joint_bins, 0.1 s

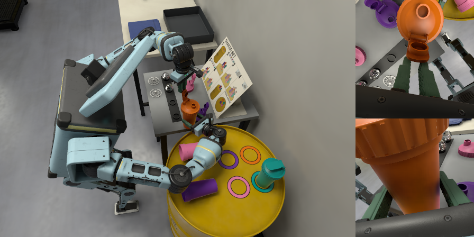R joints 103 24 -87 67 -21 76 -95, 513 0 107, -49 85 -21, 87 50 -1, 71. L joints 138 17 -80 85 -70 106 -161, 479 46 285, 0 -1 -100, -81 -58 0, 14. Torso joints 398. Base. Camera 289 -697 1078, 13 58 -80, 98 -21 1

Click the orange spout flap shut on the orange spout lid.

128 128 128 128 128 128 128 142 126 121 127 119 125 127 125 33 128 128 128 128
